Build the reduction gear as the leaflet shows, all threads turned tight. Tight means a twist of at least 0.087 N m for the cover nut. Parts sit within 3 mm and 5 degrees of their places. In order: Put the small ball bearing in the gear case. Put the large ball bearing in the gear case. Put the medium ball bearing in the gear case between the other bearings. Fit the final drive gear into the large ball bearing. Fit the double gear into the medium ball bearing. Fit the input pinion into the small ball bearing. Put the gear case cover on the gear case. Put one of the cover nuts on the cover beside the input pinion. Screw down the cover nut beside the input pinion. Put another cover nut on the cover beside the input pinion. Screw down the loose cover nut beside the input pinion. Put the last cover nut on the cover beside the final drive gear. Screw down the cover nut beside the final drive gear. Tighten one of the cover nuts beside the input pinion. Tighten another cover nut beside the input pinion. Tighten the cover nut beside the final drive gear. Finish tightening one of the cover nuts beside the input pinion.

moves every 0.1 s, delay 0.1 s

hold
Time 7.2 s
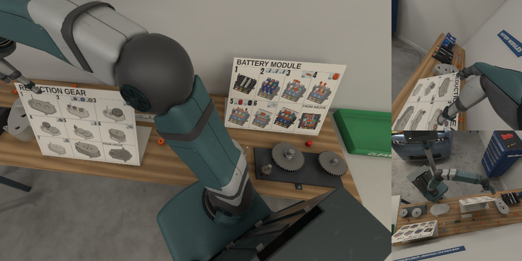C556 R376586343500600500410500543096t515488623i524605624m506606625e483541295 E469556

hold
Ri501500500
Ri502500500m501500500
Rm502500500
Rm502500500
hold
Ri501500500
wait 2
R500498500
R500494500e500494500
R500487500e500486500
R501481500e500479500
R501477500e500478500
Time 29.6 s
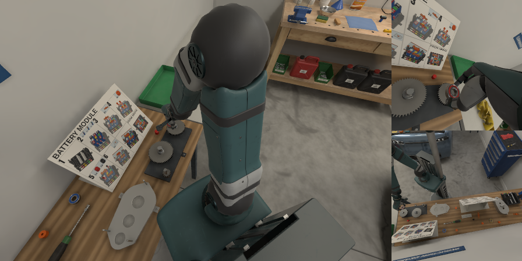C556 R468663365500600500453500588021t515522624i516571625m506545564e506536300 E469556

B485502414
B485502416
B486502418
B486502420
B486502422
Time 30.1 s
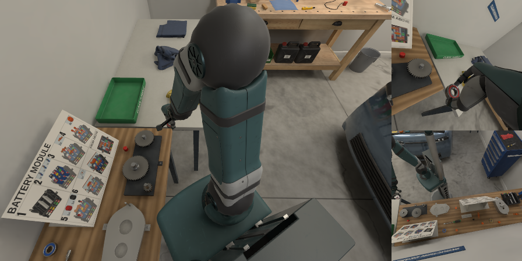C556 R468663365500600500453500588021t515522624i516571625m506545564e506536300 E469556

B487502424
B487502427
R500500500 B488502431
B489501434
B490501438
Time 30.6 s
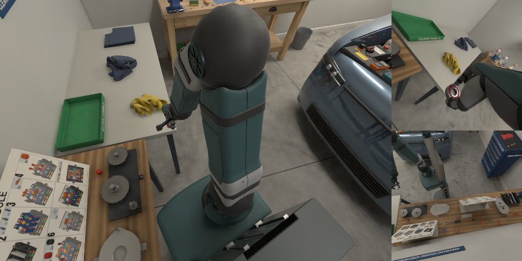C556 R468663365500600500453500588021t515522624i516571625m506545564e506536300 E469556

B490501440
B490501443
R500499500 B491501448
B492501453
B493501457
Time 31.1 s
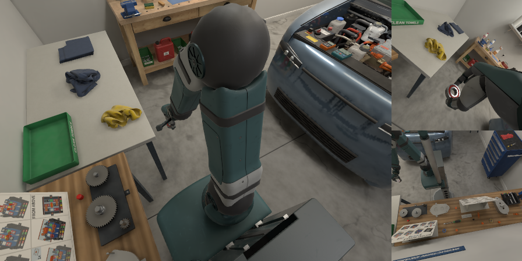C556 R467663365500600500453500588021t515522624i516571625m506545564e506536300 E469556

R500500500 B494501460
B494501465
B495501470
B496501475
B497501480
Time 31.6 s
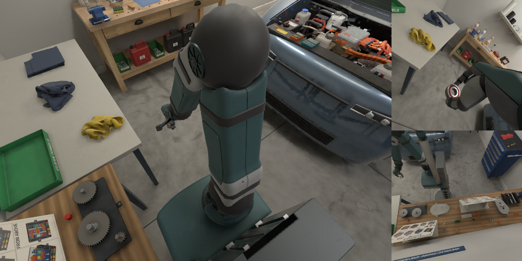C556 R467663365500600500453500588021t515522624i516571625m506545564e506536300 E469556

R499500500 B498501484
B499501490
B499501494
B496501498
B489501499
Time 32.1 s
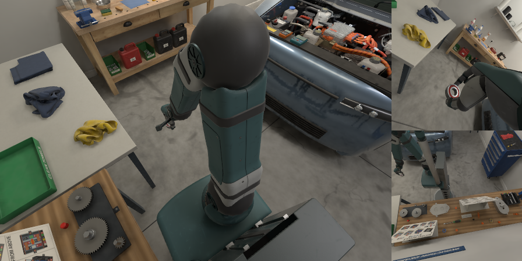C556 R467663365500600500453500588021t515522624i516571625m506545564e506536300 E469556

B478501502
B466501506
B456500510
B448500511
B442499511
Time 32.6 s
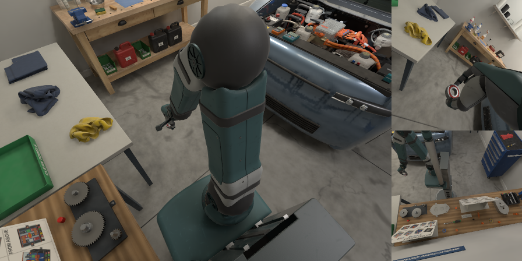C556 R467663365500600499453501588021t515522624i516571625m506545564e506536300 E469556

B436499510
B432498509
Rt502512498m500500499 B430498508
B431498506
B432498504
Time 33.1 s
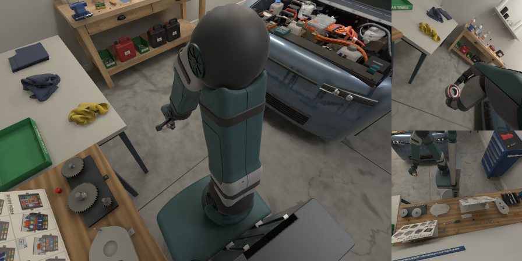C556 R467663365500600500453500588021t515522624i516571625m506545563e506536301 E469556

B435498503
B441498502
B448498500
B456498499
B465498498
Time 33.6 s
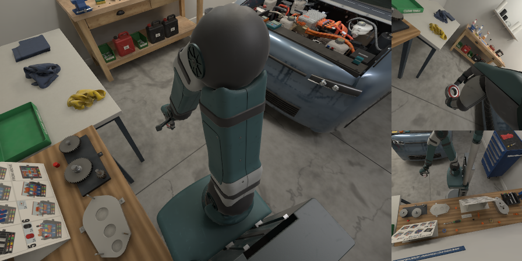C556 R467663365500600500453500588021t516522624i516571625m506545563e506536301 E469556

B476499497
B487499496
B496499499
B500499507
B501499517
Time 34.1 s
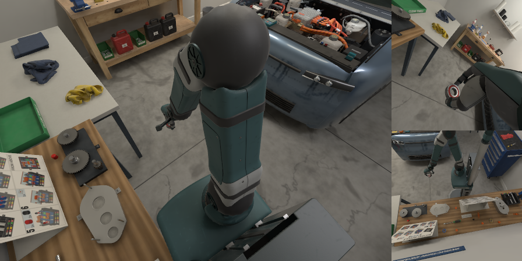C556 R467663365500600500453500588021t516522624i516571625m506545563e506536300 E469556

B500499528
B500499537
R499500500 B500499544
B500499551
B500499558
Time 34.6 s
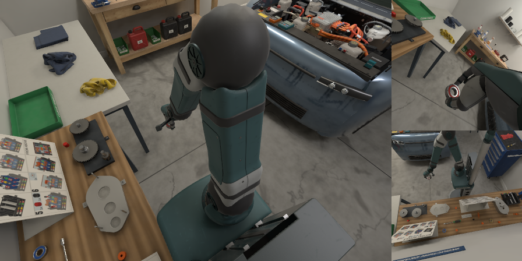C556 R467663365500600500453500588021t516522624i516571625m506545563e506536300 E469556

R500499499 B500499565
B500499570
Rt500512498 B500499575
B501499579
B501498583
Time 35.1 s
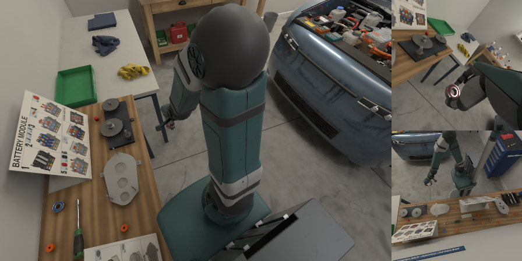C556 R467663365500600499453500588021t516522624i516571625m506545563e506536300 E469556

B500498585
R499500499501499500500 B500498586
B501498585
R500500500500500500500 B501498585
B501498584
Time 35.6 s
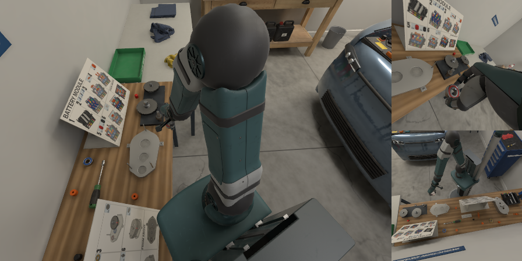C556 R467663365500600500452500588021t515522624i516571625m506545563e506536301 E469556

B501498580
B501498576
B501498572
B501498566
B501498560
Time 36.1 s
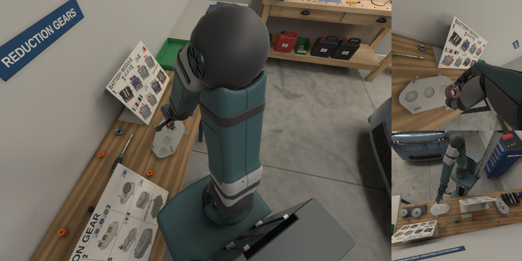C556 R467663365500600500453500588021t515522624i516571625m506545563e506536300 E469556

B501498553
B501498545
R501500500 B501498537
B501498528
B501498519
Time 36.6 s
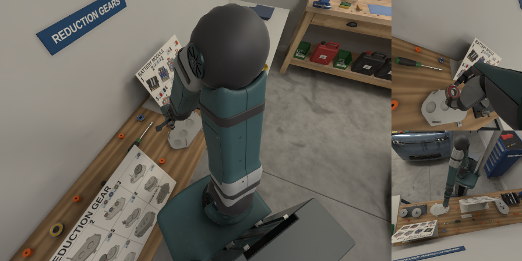C556 R467663365500600500453500588021t515522624i516571625m506545563e506536300 E469556

R500499501 B501498510
hold
hold
hold
R503509501500501500500 B500500500
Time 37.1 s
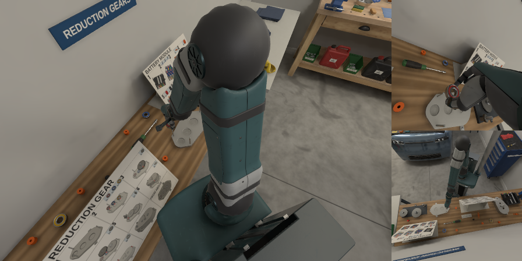C556 R467663365500600500453500588021t515522624i516571625m506545563e506536300 E469556

R506521501500502500500
R509533502500503500500
R511541503500503500500
R513548504500504501500
R514549503501504501500
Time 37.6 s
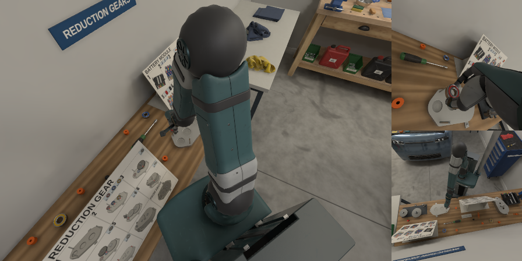C556 R470676366500600500456500590021t515522624i516571625m506545563e501541313 E469556

R513546502501504501500
R511540502500503500500
R509530502500503500500
R507520502
R504510501
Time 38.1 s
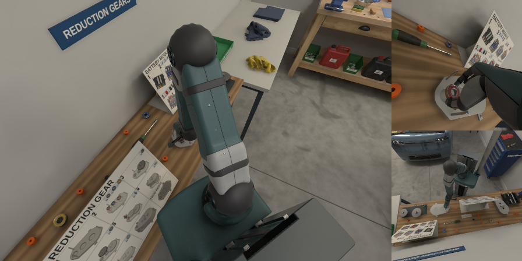C556 R476698367499600500462500592021t515522624i516571625m506545563e494557334 E469556

hold
hold
hold
hold
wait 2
R498506503501499500500
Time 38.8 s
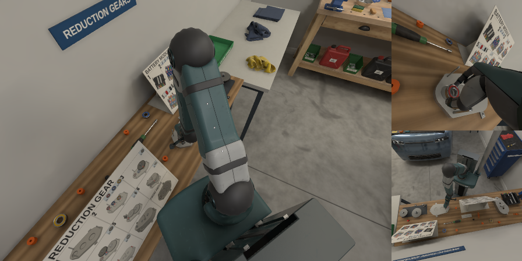C556 R477700367499600501463499593021t515522624i516571625m506545563e494560337 E469556

R496511505501498499500
R496512505
R497508503
R499506500
R500504500
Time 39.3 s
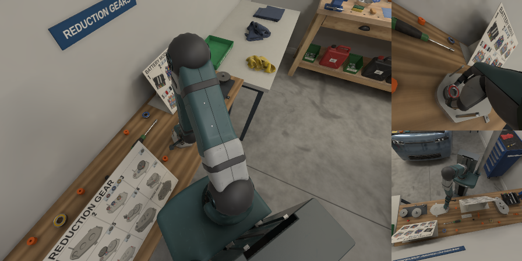C556 R476705369500600501461499592021t515522624i516571625m506545563e492564340 E469556

R500504500
R500503500
hold
R500500500
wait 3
Rt500506499i500494499
Rt500499500i500499500
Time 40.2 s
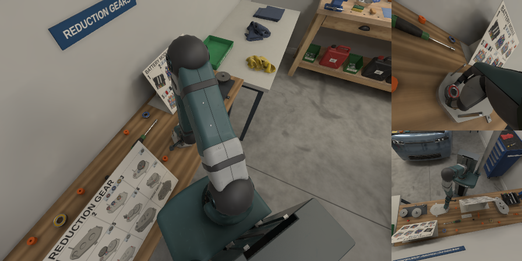C556 R476706369500600501461499592021t515522624i516571625m506545563e491566341 E469556

Rt500498500i500502500
Rt500497500i500503500
hold
Rt500498500
hold
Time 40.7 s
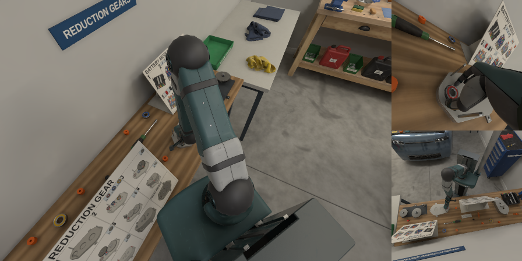C556 R476706369500600501461499592026t515519624i515574625m506545563e491566341 E469556

hold
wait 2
R500493500
R500484500
R500475500i500501500m500499504
R500469500m500498507
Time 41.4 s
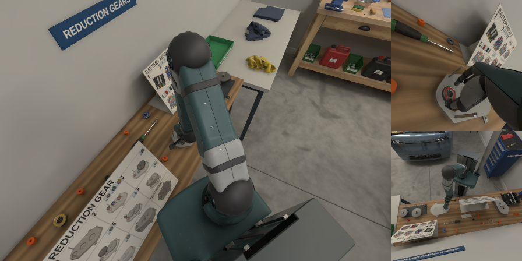C556 R476702369500600501461499592027t515518624i515574625m506545563e492563339 E469556

R500466500m500499509
R500466500i500501500
R500471500m500501505
R500479500
R500489500m500500502
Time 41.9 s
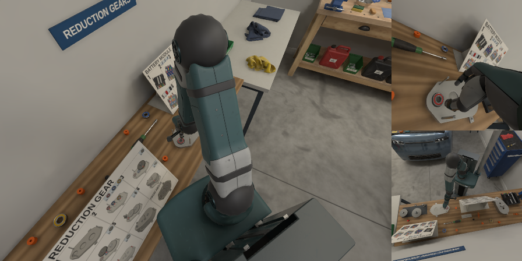C556 R476686369500600501461499592027t515518624i515576625m506544573e498549325 E469556

hold
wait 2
Rt500499501i500502501m500500501
Rt500493501i501509501m499501511
Rt500482501i504518501m499511532
Rt500475499i507525499m499539547
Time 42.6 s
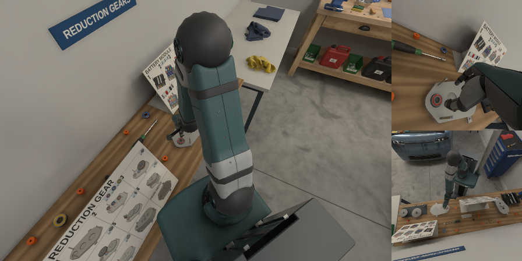C556 R476684369500600501461499592030t515516625i515579626m506543577e499547323 E469556

Rt500477498i507520498m500559539
Rt500485497i505512497m501546520
Rm501528503
Rm501512499
Rt500499500
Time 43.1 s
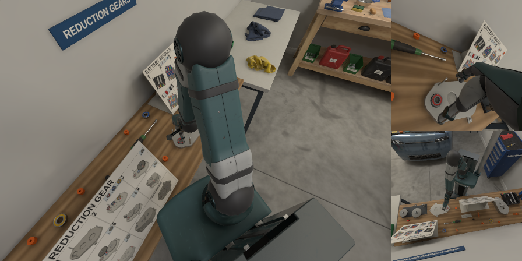C556 R476684369500600501461499592096t515489623i523602625m506599626e499547323 E469556

hold
hold
hold
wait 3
R500489500t500510501i500492499m500489500
R500476500t500512501i500491499m500487500
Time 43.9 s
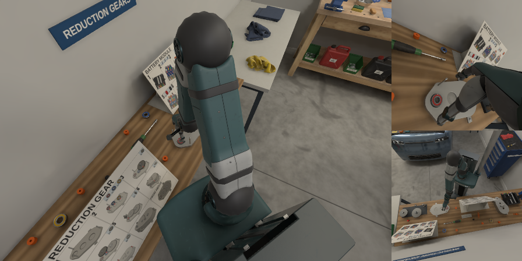C556 R476684369500600501461499592096t515488623i523602626m506606625e499547323 E469556

R500461500t500515501i500491499m500488500
R500452499i501496500
R500446500t500506500m500496500
R500444500t500504500i500495500m500495500
R500443500t500501500i499500500m500499500
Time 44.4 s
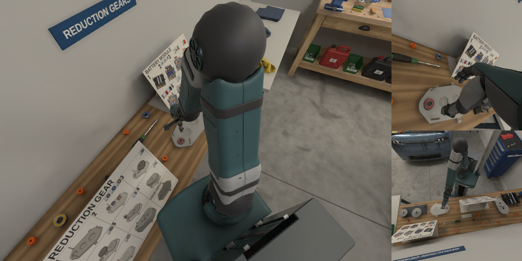C556 R476664369500600502461499592073t515504624i524591626m506592625e508536302 E469556

R499443500t500506500i500497500m500498500
R496445499500499500500t500501500i500499500
R492449497500497500500t500505500i500496500m500497500
R483460493500494500500t500499500i500501500m501500500
R473474489499492500500i500499500m500499500
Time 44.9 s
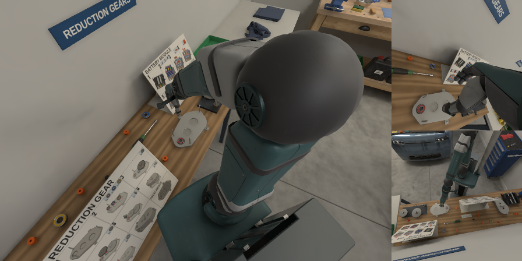C556 R474635368500600502459498591065t515508624i524588625m506588625e518532277 E469556

R462491485499489500500m500499500
R453504481500486500500
R448512479500485500500
R447515477500485500500
R446517477499486501500
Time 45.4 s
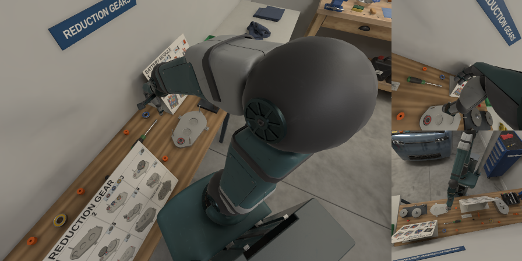C556 R455631361500600501441499581065t515507624i524587625m506587625e518532278 E469556

R446518476500486501500
R446518475500486501500
R446518475500487501500
R447518474499488501500
R448518472499488501500
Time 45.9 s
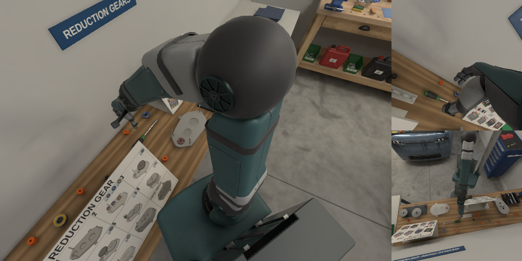C556 R429639350500600501423499564065t515507624i524587625m506587625e507533288 E469556

R450518470500488501500
R451519468500488501500
R452519466500489500500
R453519465500489501500
R456520463500489501500
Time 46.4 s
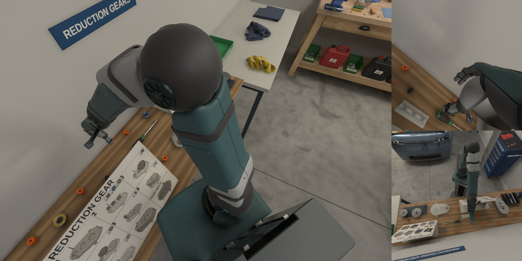C556 R404648335500600501411500546065t515507624i524587625m506587625e490538293 E469556

R458520461500490501500
R460520459499490500500
R462520458500490500500
R464521456500490501500
R466521455500490501500
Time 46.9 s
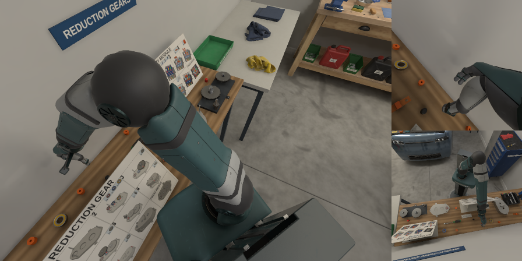C556 R382658316501600500404501529065t515507624i524587625m506587625e473546292 E469556

R468520454500490501500
R470520453500491501500
R471520452499491501500
R471522453499491500500
R472526455500492500500
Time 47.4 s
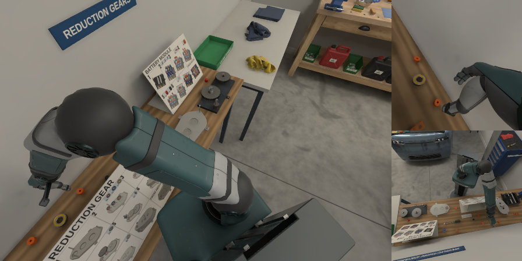C556 R366669293500600500401500512065t515507624i524587625m506587625e459556286 E469556

R475531460500493501500
R481536469500495501500
R488539479500497501500
R494534488500498500500
R498524494
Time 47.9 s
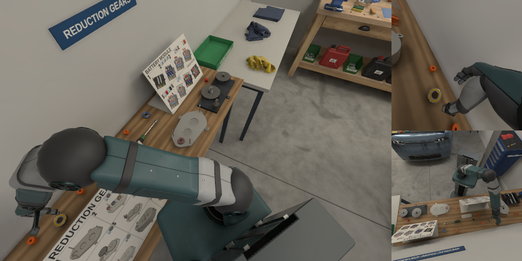C556 R354685276500600500400500500065t515507624i524587625m506587625e446571279 E469556

R499511498500500501500
R501504500
hold
hold
hold
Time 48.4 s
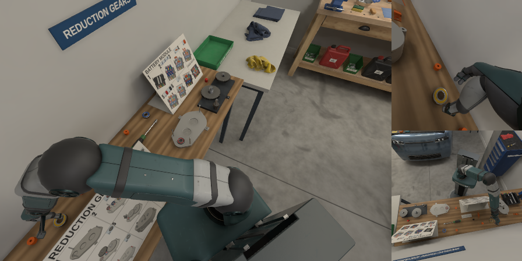C556 R354692274500600500400500500065t515507624i524587625m506587625e443575278 E469556

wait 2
R498508499
R496517499
R496527498
R496530498500500500500
R498529499
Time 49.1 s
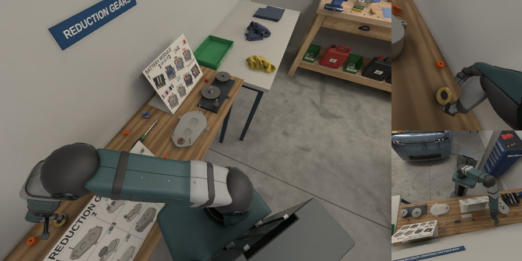C556 R352700273500600500400500499065t515507624i524587625m506587625e441580278 E469556

R500523500
R500516500
R500510500
R500504500
hold
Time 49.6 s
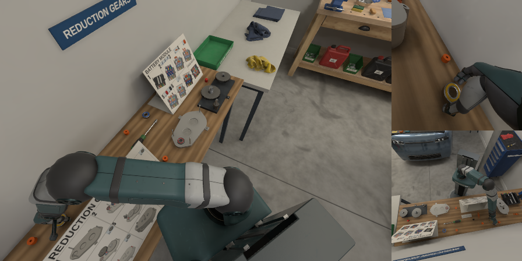C556 R352709273500600500400500499065t515507624i524587625m506587625e437589278 E469556

hold
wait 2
Rt500505500i500495500m500495500
hold
Rt500505500i500495500m500495500
Rt500504500i500495500m500495500
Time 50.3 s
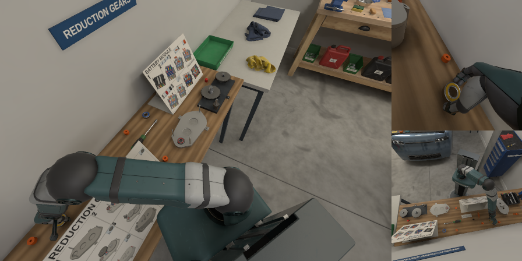C556 R352709273500600500400500499057t515511624i524583625m506583625e437589278 E469556

Rt500504500i500495500m500495500
Rt500504500i500495500m500495500
Rt500504500i500495500m500495500
Rt500499500i500498500m500495500
Rt500504500m500499500
Rt500510499i500497499m500497499
Rt501515498i500495499m500496498
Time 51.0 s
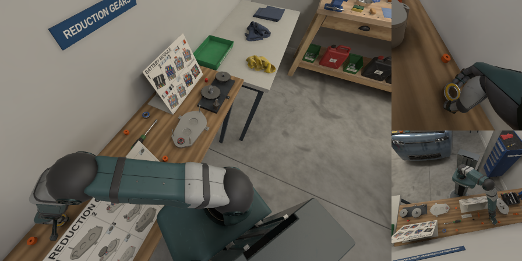C556 R352709273500600500400500499048t515513625i524577626m506576626e437589278 E469556

hold
Rt501514498i499492499m500493498
hold
hold
R501488501
R502476503
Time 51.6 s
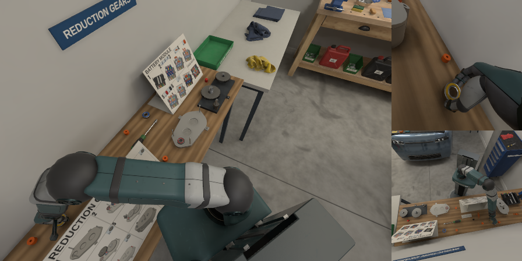C556 R352709273500600500400500499046t515516624i524576625m506577625e437589278 E469556

R506464509500501500500
R511459516500503500500
R517462527500505500500
R523470537500507500500
R528480544500508499500
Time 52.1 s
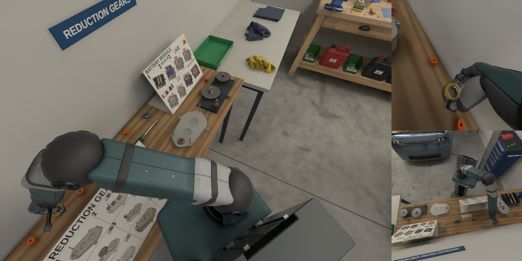C556 R357691282499600500400499505046t515516624i524576625m506576625e444574281 E469556

R530486547500509499500
R530490549500510500500
R531491550500510500500
R531491550500510499500
R531490550500510499500
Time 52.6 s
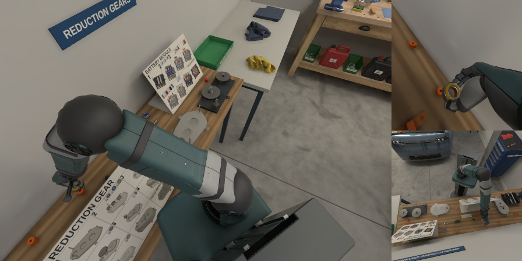C556 R373685306499600500402499522046t515516624i524576625m506576625e453563291 E469556

R531490549500510500500
R533490548500511500500
R535490547500511499500
R536489547500511499500
R538490546500511500500
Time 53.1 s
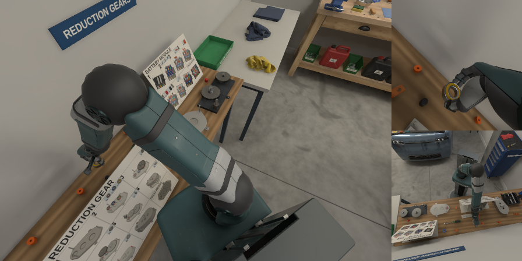C556 R390680330500600500408500540046t515516624i524576625m506576625e463556301 E469556

R539490544501511500500
R541490542500512500500
R542490541500512500500
R543490540500512499500
R544490539500512499500
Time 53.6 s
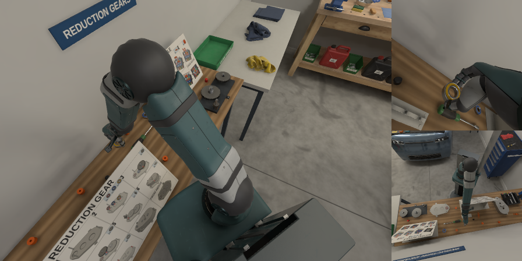C556 R410675351499600500419500559046t515516624i524576625m506576625e475550308 E469556

R546490538500512500500
R548491536500513500500
R548491535500513500500
R549490534500513499500
R551490532500513499500
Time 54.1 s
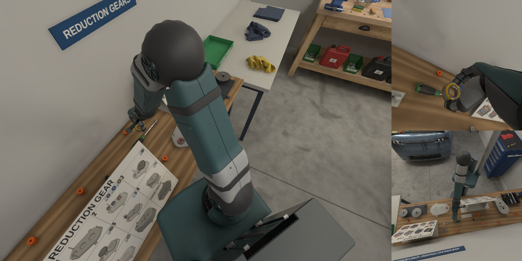C556 R433670369499600500435500576046t515516624i524576625m506576625e487545312 E469556

R551490531501513500500
R552491530501513500500
R552491529500513499500
R552491529500513499500
R552490529500514500500
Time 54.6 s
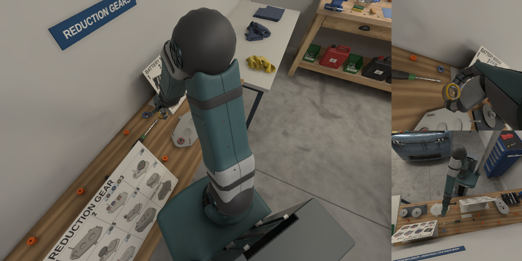C556 R459665383500600500455500589046t515516624i524576625m506576625e499542313 E469556

R553491529500514500500
R552493529500513499500
R549500527500512499500
R544509524501510499500
R535524519501508499500
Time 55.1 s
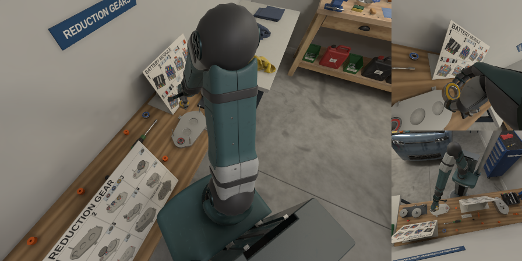C556 R484663397500600499477500597046t515516624i524576625m506576625e508541316 E469556

R525537514500506500500
R513549508500503500500
R506554503
R502553500
R501547500
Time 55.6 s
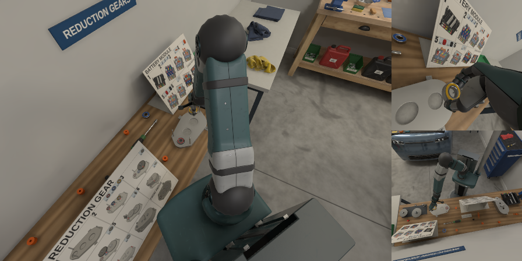C556 R493685402500600500483500599046t515516624i524576625m506576625e508552333 E469556

R500536500
R500524499
R500511499
hold
hold
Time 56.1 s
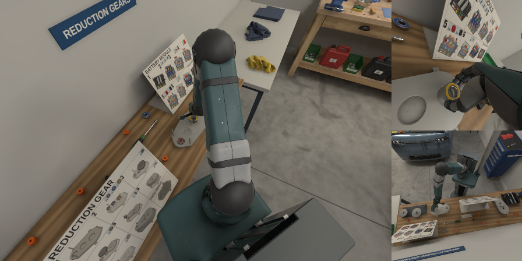C556 R493699402500600500483500599046t515516624i524576625m506576625e507564344 E469556

hold
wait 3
R500507501500501501500
R500514501499502501500
R500515501499502501500
R500510501
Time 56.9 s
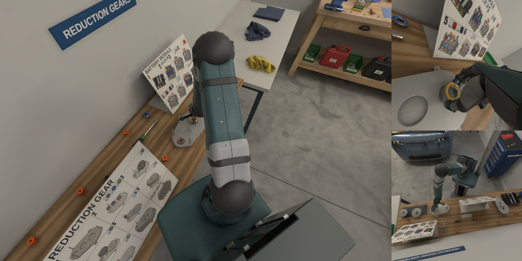C556 R493703402499600499485501599046t515516624i524576625m506576625e506566346 E469556

R500506500
R500504500
R500504500
R500503500
R500502500
